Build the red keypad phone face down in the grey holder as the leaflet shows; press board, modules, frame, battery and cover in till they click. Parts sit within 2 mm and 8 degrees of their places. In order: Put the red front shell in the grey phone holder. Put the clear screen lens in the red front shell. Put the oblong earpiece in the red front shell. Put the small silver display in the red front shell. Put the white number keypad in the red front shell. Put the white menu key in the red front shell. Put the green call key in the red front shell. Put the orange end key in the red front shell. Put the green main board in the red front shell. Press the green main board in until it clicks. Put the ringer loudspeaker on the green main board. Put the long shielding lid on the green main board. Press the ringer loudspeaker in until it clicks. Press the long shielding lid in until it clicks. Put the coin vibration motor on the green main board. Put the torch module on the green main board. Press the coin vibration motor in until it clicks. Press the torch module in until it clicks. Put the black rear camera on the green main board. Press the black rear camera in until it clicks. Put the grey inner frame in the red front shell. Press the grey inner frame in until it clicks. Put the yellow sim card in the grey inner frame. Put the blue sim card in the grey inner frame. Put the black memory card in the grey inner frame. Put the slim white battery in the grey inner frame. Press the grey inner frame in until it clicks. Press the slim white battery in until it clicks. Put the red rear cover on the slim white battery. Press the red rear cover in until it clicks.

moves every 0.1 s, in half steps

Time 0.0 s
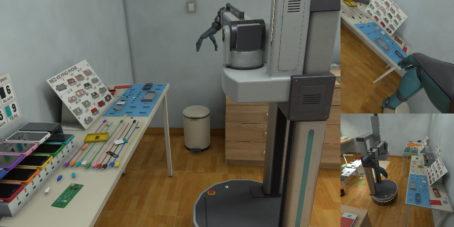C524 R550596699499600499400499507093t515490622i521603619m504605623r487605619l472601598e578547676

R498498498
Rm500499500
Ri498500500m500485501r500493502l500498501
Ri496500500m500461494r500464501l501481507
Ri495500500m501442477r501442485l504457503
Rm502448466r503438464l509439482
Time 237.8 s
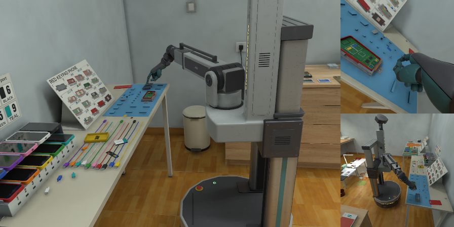C524 R467644702497600501402497518000t533578594i529610615m506529574r492526569l481529565e508596674

B516448500
B514454500
B512462500
B508474500
B503488500
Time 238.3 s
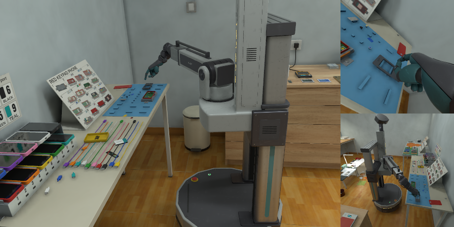C524 R462644722497600500402497518000t533578594i528610615m506529574r492526569l481529565e503596697

hold
R499498496
hold
hold
hold
hold
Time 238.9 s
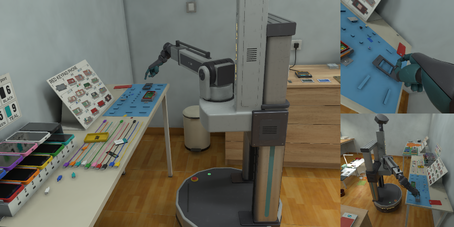C524 R463644722497600501402497518000t533578594i528610615m506529574r492526569l481529565e502596698

R467500498500504500500
R435500498500506500500
R410500499500508500500
R400500499500510500500
R395500496500510500500
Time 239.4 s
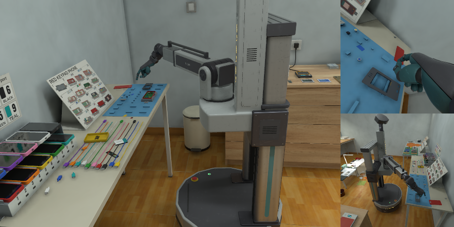C524 R445644722497600500403497524000t533578594i528610615m506529574r492526569l481529565e487596697

R395498496502510502500
R396498498502510502500
R396500498500510502500
R396500498500510502500
R396500498502510502500
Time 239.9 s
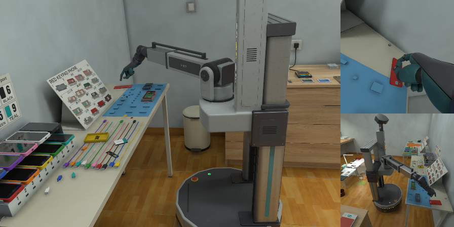C524 R417644721497600501406497533000t533578594i528610615m506529574r492526569l481529565e462596696

R393500496502510502500
R395500496500510502500
R398502497500510502500
R408506499500510500500
R441520499
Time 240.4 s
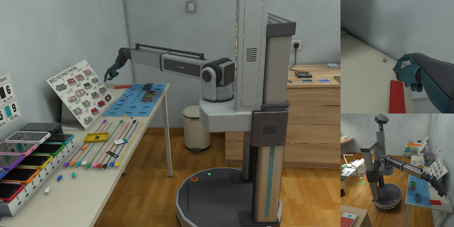C524 R390645721498600501409497542000t533578594i528610615m506529574r492526569l481529565e436596695

R475532499502502502500
R494524499
R500508498
hold
hold
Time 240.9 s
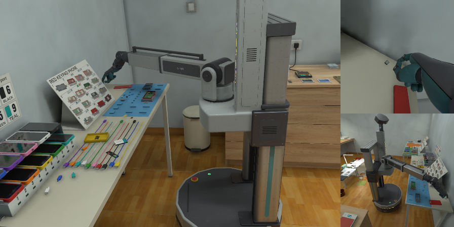C524 R386649720497600502410496542000t533578594i528610615m506529574r492526569l481529565e433600695

hold
hold
hold
R500500502
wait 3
R492518481
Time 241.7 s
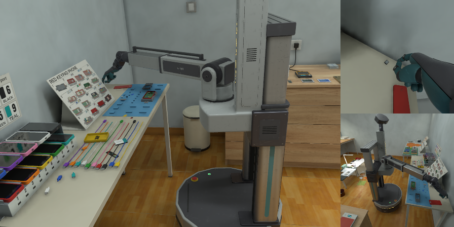C524 R387649721497600502410496542000t533578594i528610615m506529574r492526569l481529565e434600695

R485536466
R486536468
R492526479
R496518491
R499514496
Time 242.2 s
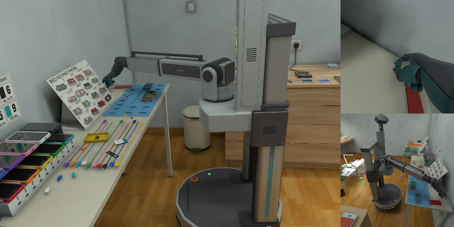C524 R384657714497600502410496543000t533578594i528610615m506529574r492526569l481529565e432607689

R509508492498502500500
R518502486
R522500486500502498500i500499501
R522500486500502498500
R520500486500502500500
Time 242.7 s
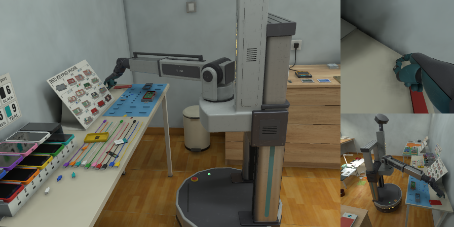C524 R389658711497600501410497544000t533578594i529611615m506529574r492526569l481529565e436608686

R518500486500502500500i501498501
R511500492i501499500
hold
R500500500i500499500
R500498500
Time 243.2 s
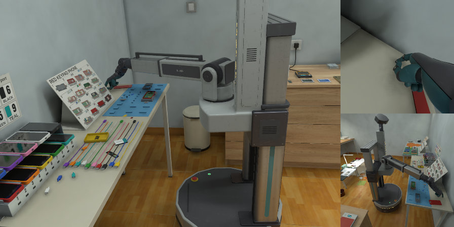C524 R391658710497600501411497545000t533578594i529610615m506529574r492526569l481529565e439608684

hold
R498498500
hold
R498496500
R503482506i500501500
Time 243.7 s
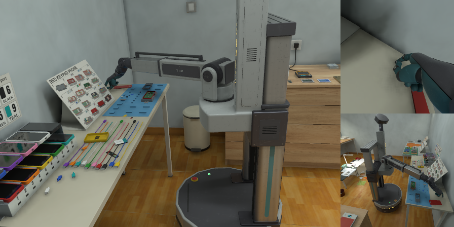C524 R391657710497600501411497545000t533578594i529610616m506529574r492526569l481529565e438607684

R507470515
R513468524
R514474530
R510486520
hold
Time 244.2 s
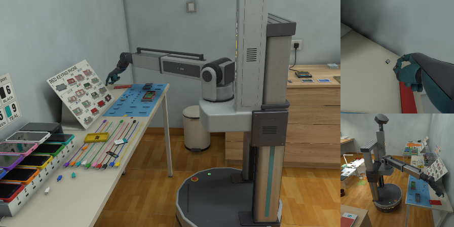C524 R394650715497600501411497545000t533578594i529611616m506529574r492526569l481529565e441601689

hold
hold
Rt500498502i499499500
Rt498483515i495498501m500501502
Rt493456527i491496502m500503506r500501502l501501501
Rt487429526i489497501m501503508r500503506l501501502
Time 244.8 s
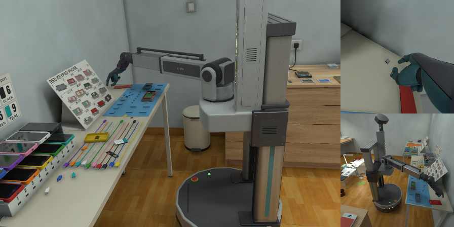C524 R394650715497600501411497545001t530553615i523608617m506531578r492527570l481529565e441601689

Rt486432515i492495502m501505510l500503505
Rt489453503i495495502m500505508
Rt493476498r500501502l501502503
Rt496488498i499499501r500501502l501501502
hold
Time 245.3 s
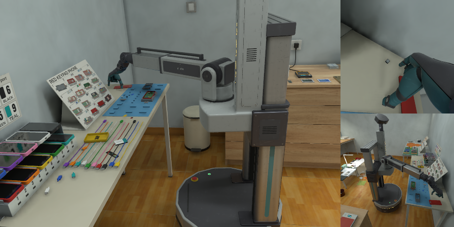C524 R394650715497600501411497545063t515492623i516603619m506536587r492530576l481532570e441601689

R488492500500504500500t499501499i499498501r499502502l501501501
R472476503500510498500t500506500i499494502
R448478506499516496500t500510500i499491503
R424494506499522496500t500511500i500490503
R432514507499520496500t500509497i500490498
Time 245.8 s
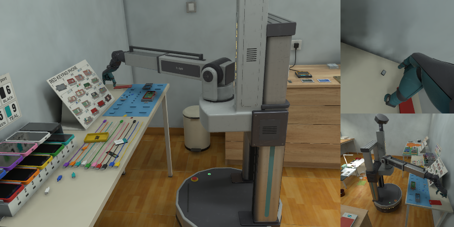C524 R382648717500600500418500557048t515502622i515593621m506536587r491531578l481532571e429598689

R464530503t500510491i500489491
R490530500t500510487i500489485
R498516498t500508488i501490486
R500504498500500500500t501509491i502490491
Rt502509494i502490497
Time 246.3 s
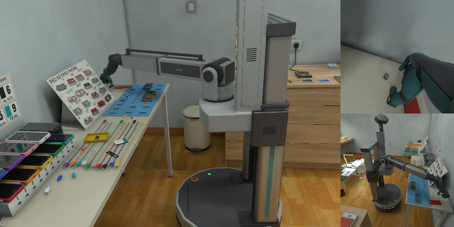C524 R379653717500600500419500559025t516516607i516576606m506536587r491532578l481532571e424602689

Rt501510496i501491499
Rt501510498i500495500
Rt500504499i500495500
Rt501503499
hold
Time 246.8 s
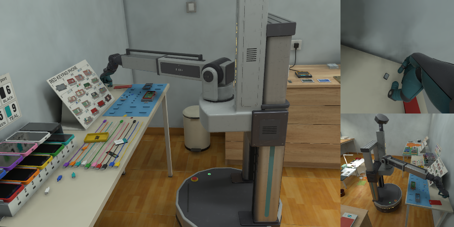C524 R379652717500600500419500559011t517526604i517567606m506536587r491532578l481532571e424602689

R498500500t500502500
Rt500501500i500499499
Ri501496498m500499498r500499498l501500498
Ri500499499m501500500r500499500l501500500
R494512491500498500500i500499500m500501500r500500501
R486526482500496500500t500502500i500501501m500501501r500500501
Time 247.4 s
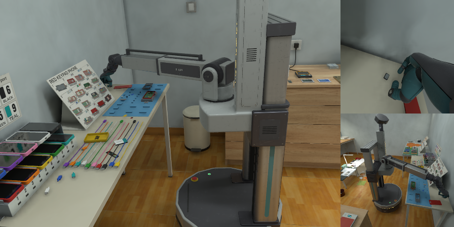C524 R379654716500600500419500558008t518528604i518565605m507536586r491531578l482532570e423603688

R486528482500496500500
R491524487
R495522493500498500500
R497520496
hold
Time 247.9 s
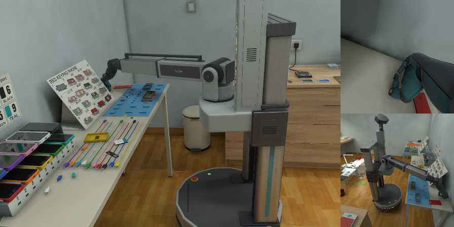C524 R377660713500600500417500556007t517529604i518566605m506537587r491531578l482532571e422609686

R500502500
Rt500501500i500499500
R500502500t500505500i500495499
hold
Ri500495499
Rt500502500i501496499
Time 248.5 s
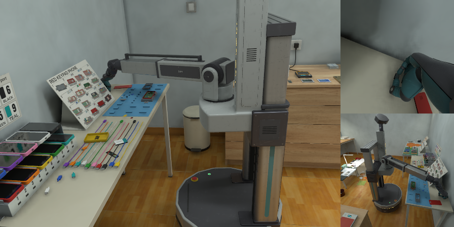C524 R377660713500600500417500556001t517534604i518562604m506537587r491531578l482532571e422609686

Rt500498500i500499500
Rt500501499i500498499m500499498r500500497l501500498
Rt500501498i500498499m500498496r500499496l502499496
Rt501504498i501496498m500498496r500499496
Rm500498496r500499496l502499496
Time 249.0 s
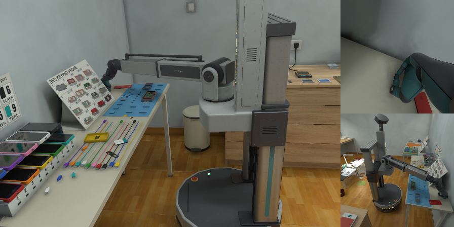C524 R377661713500600500417500556000t518533604i519560604m506535583r492530575l483531567e422609686

Rm500498496r500499496l501499496
R498498500t500503498m500499496r500499496
R498496500m500499496r500499496l501500497
R500496500m500499496r500499496l501500497
R500494500m500499496r500499496
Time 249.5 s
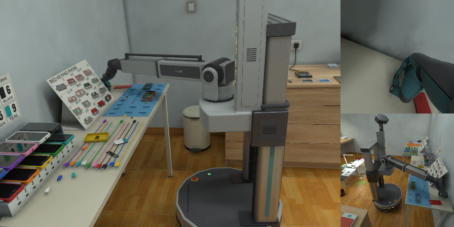C524 R377660714500600500417500556000t518534604i519561604m506533577r492529570l483530561e422609686

R500490502
R503486506m500500497r500500497l500501499
R509482513
R512480518
R509486513m500500499r500500497l501500500
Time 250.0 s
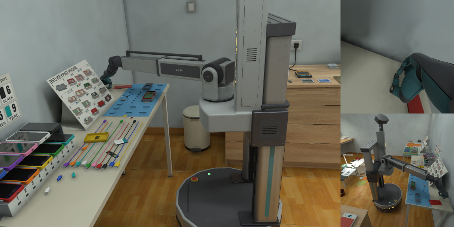C524 R379655717500600500417500556000t518534604i519561604m507533574r492529567l483531559e423605689

R503494504
hold
hold
R500480500
R500462500
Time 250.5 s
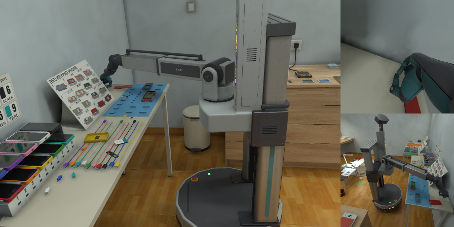C524 R379652717500600500417500556000t518534604i519561604m507533573r492529566l483531559e424603689

R498460500
R498468500
R500482498
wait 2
R498500500
hold
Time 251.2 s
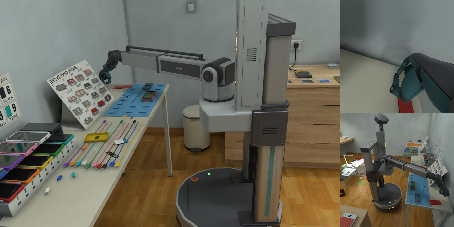C524 R379647717500600500417500556000t518534604i519561604m507533573r492529566l483531559e424597689

B497505500
B491513500
B484523500
B478532500
B473538500
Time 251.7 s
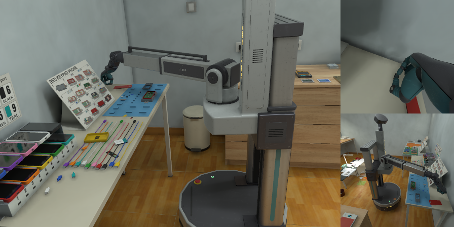C524 R385647707500600500417500556000t518534604i519561604m507533573r492529566l483531559e430597679

B470543500
B468546500
B467547500
Rt499502498i501495498r500501498 B469545500
B471542501
